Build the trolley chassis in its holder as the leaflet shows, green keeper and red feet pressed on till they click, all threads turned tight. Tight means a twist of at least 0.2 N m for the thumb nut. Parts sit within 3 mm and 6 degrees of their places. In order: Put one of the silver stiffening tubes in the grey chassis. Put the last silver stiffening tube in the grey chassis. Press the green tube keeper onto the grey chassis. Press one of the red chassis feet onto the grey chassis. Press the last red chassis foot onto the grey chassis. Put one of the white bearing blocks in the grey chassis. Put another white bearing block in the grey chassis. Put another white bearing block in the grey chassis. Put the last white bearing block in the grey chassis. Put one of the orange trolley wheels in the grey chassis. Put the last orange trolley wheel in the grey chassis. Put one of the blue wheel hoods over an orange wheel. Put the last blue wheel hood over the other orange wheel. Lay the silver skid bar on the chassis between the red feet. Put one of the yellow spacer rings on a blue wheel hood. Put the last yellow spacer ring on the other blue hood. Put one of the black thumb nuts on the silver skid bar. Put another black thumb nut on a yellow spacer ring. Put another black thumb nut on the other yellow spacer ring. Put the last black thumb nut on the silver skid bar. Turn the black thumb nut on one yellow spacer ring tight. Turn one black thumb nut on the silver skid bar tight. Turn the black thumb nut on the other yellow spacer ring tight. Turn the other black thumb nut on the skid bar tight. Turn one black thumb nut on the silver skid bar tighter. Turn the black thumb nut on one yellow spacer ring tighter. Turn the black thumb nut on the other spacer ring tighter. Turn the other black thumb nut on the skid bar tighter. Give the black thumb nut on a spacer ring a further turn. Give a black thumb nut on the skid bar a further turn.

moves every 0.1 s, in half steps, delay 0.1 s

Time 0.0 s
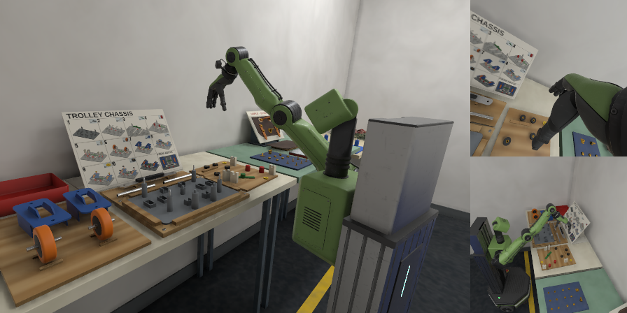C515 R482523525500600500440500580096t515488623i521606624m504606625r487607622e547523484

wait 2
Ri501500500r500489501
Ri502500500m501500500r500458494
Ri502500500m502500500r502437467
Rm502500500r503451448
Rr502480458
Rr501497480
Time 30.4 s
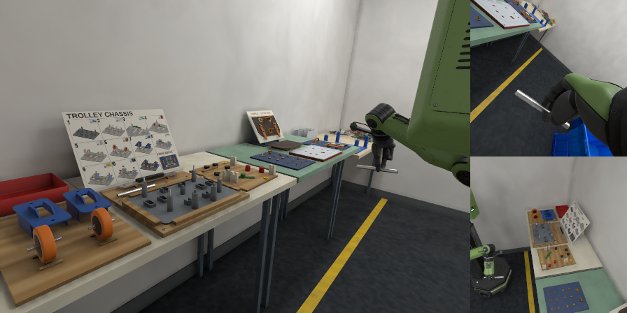C515 R630566483510599495563497577009t514533625i524557625m506557625r490543556e654542410

B500500575
B500500578
B500500581
B500500582
B500500583
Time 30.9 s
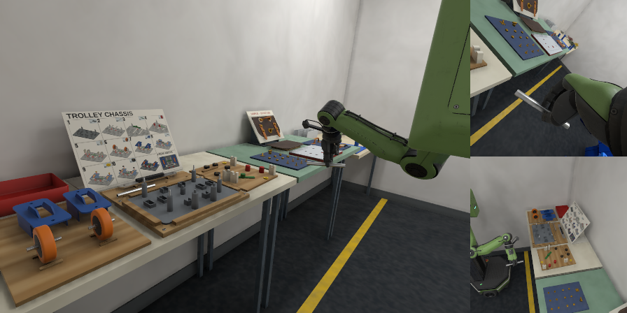C515 R577566486511599499535497594009t514533625i524557625m506557625r490543556e626542425

R500500498500498500500 B500500584
B500500585
R498498500500500500500t500513496m500492496 B500500585
R498498500 B500500584
B500500583
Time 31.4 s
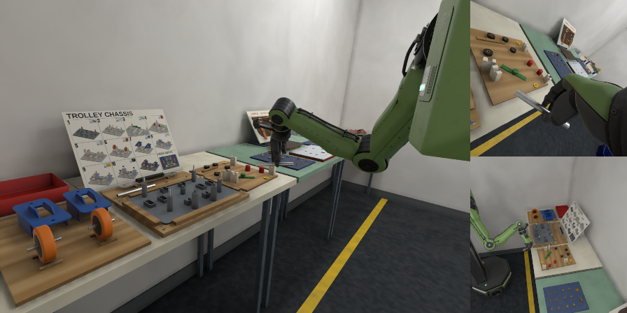C515 R532566475511599502506497600009t514533625i524557625m506557625r490543556e594542430

B500500582
B500500580
B500500578
B500500575
B500500572
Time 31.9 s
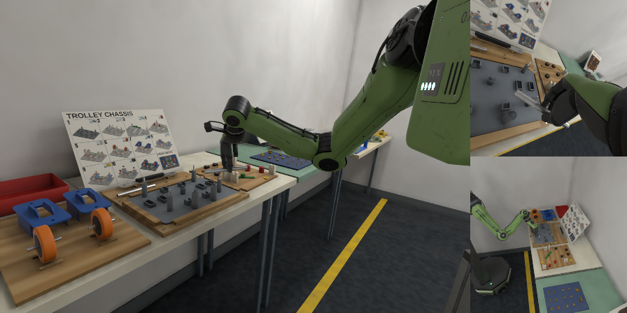C515 R488566447510599506473497596009t514533625i524557625m506557625r490543556e563542426

B500500568
B500500564
R502500501 B500500559
B500500555
B500500551
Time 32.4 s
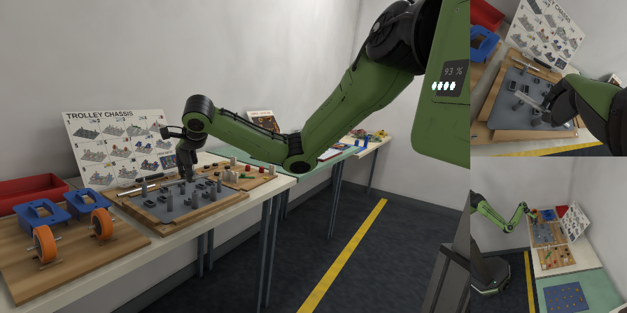C515 R465566422509599508453497588009t514533625i524557625m506557625r490543556e541542416

B500500546
B500500540
B500500534
B500500529
B500500523
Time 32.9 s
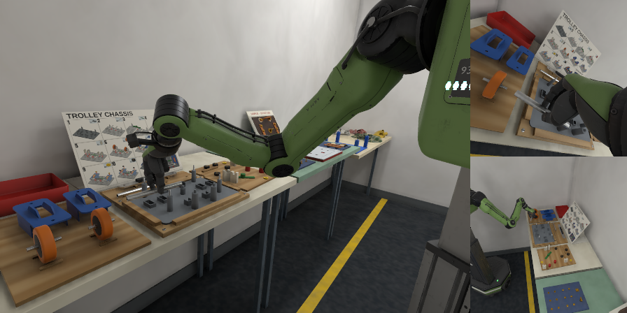C515 R452566401507599509440497580009t514533625i524557625m506557625r490543556e528542407

B500500517
R501500501500502500500 B500500511
B500500505
hold
hold
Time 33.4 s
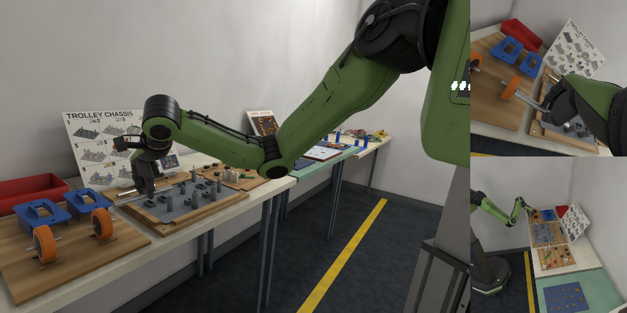C515 R450566397507599509438497579009t514533625i524557625m506557625r490543556e525542405

R503494527504512504500
R505488557508524506500
R508488578511530509500
R512490591514534512500
R516492596516538512500
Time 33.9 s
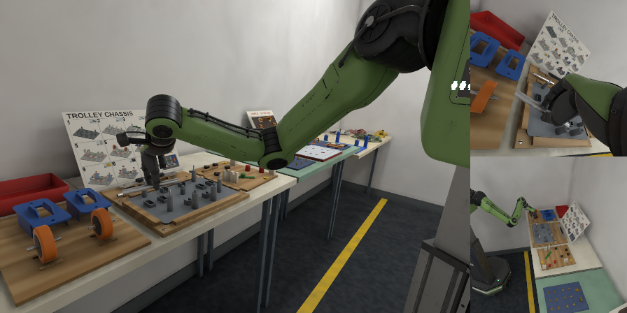C515 R452564413503599516458487590009t514533625i524557625m506557625r490543556e527536413

R519496596515538511500
R522500593516538509500
R526502595516538509500
R532506592516538509500
R536508588515540511500
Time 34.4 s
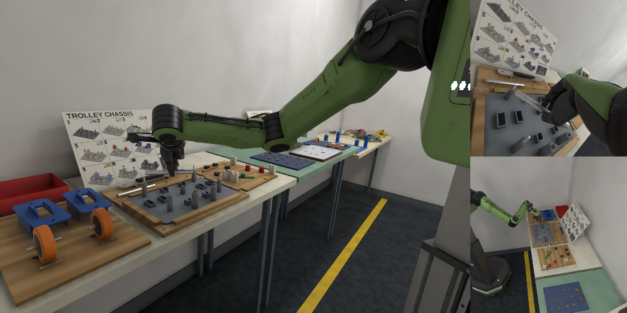C515 R459565442503595531498469595009t514533625i524557625m506557625r490543556e530528423

R541512582514544509500
R541518573511546506500
R534528558503548503500
R523536541494548500500
R514536525487546498500
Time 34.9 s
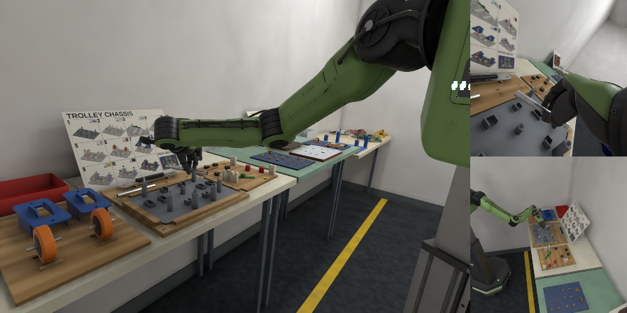C515 R468571458513594532536466587009t514533625i524557625m506557625r490543556e526528421

R508532512486544499500
R505530503490538504500
R504530499497528508500
R501534499500512508500
R500534500
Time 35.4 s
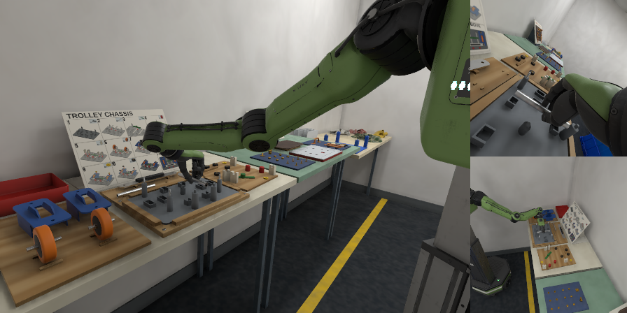C515 R469580459517597520562474574009t514533625i524557625m506557625r490543556e517528413

R501520501499498501500
R500506500
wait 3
R501500499
hold
hold
Rt501513497
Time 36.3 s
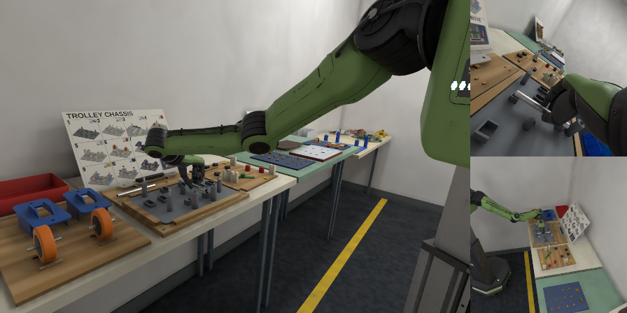C515 R469583459516597519561475575009t514533625i524557625m506557625r490543556e517529413

hold
hold
hold
hold
hold
R503500506501500501500
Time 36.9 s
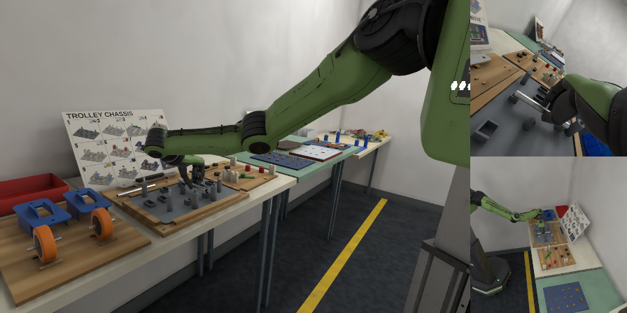C515 R469583459516597519561475575009t514533625i524557625m506557625r490543556e517529413

R504498513
hold
R501498501500500500500
R501500499
hold
R500500500
hold
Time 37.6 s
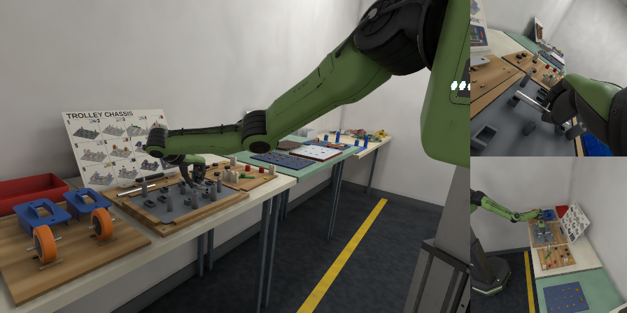C515 R470583461516597520561474575009t514533625i524557625m506557625r490543556e517529413

hold
R500504500
R501508499
R501510499
R500508500499502501500
R500508500
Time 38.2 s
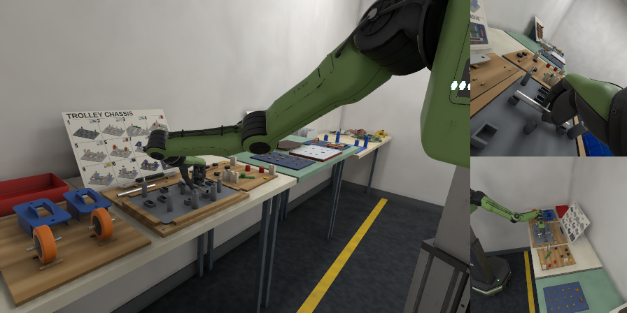C515 R470585461515597519562475574009t514533625i524557625m506557625r490543556e517529413

R500508500
hold
hold
hold
R500506500
R500510500499500501500
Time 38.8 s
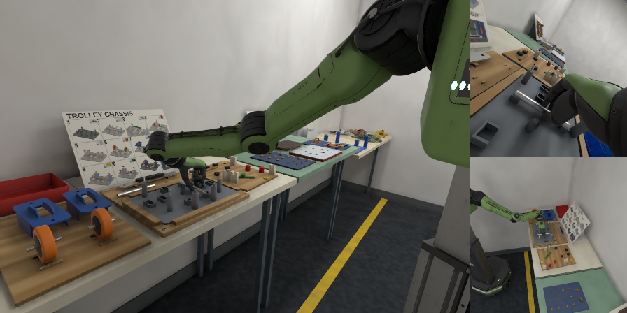C515 R470587461515597519562476574009t514533625i524557625m506557625r490543556e516529412

hold
R500502500
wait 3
Rt501507498i499498499m500496498
Rt500499500i500499500m500499500
Rt500498500i500501500m500501500
Rt500497500i500503500m500503500
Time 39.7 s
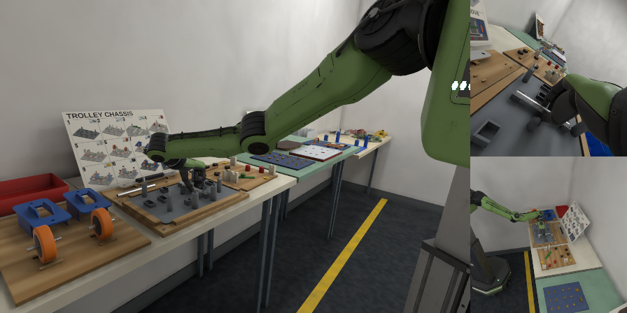C515 R470587461515597518563476574011t514531625i524558626m507557625r490543556e516529412

Rt500497500i500504500m500504500
Rt500496500i500506500m500506500r500499502
Rt501498499i500504500r500498506
Rr500497507
Rt501500499r500498506
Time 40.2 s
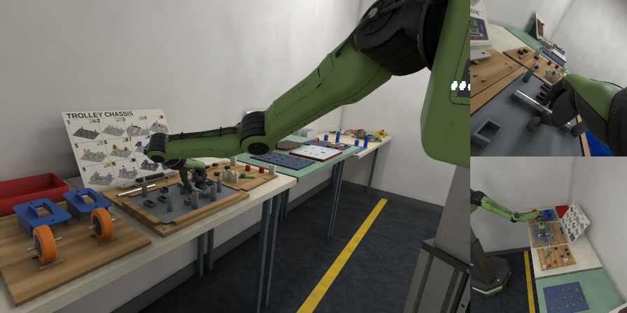C515 R470588461515597518562476574021t514528624i524564625m507564625r490541561e516529412

Rt501501500i499500500r500499504
R500482500501500499500r500500503
R499452499502504496500
R499436499500498492500
R497440497498482486500
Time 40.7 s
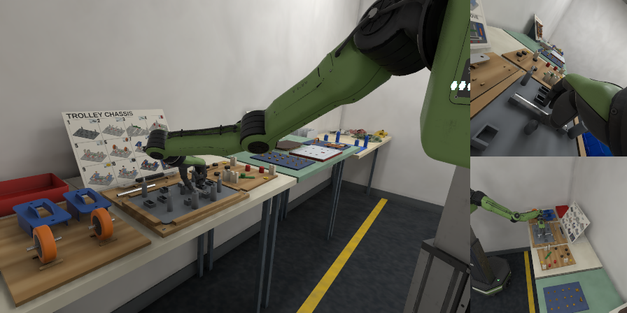C515 R469581461517597519563474574020t515529624i523564625m507564625r490540566e516527414

R495448497502468487500
R493458493512460495500
R480456483513456502500
R455446473503458506500
R431440465491466505500
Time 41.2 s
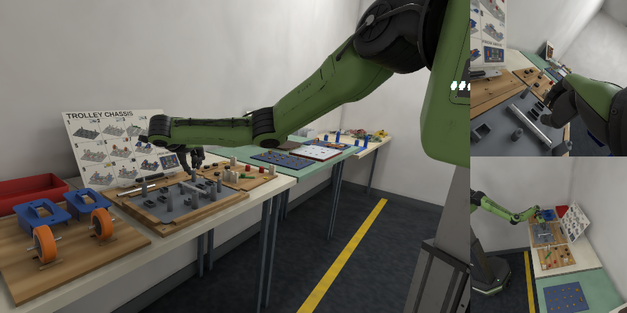C515 R464565458512594531530467589020t515529624i523564625m507564625r490540566e524525422

R419446457479472500500
R416452454472476496500
R419450452469476496500
R422446449470474497500
R425444446472472498500
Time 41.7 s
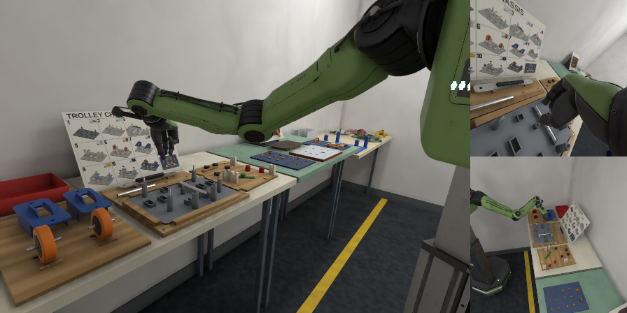C515 R444552446509599511509488599020t515529624i523564625m507564625r490540566e509520413

R428444444472470498500
R429442442473466497500
R432440443476464500500
R435438440477462502500
R437436439480460502500
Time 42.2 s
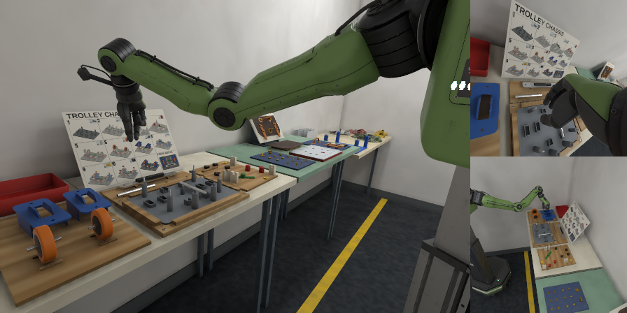C515 R423535428511599487474516595020t515529624i523564625m507564625r490540566e493509401

R438436437483456505500
R441438437487456506500
R447440440490458507500
R456448451493464507500
R467460463494474505500
